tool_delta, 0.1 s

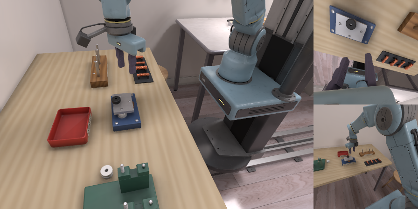R -88 242 463, 1 100 0, -72 1 69, 38. Base. Camera 384, 2 64 77, 100 -4 0

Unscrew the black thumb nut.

R530486509500500539500 B500500500
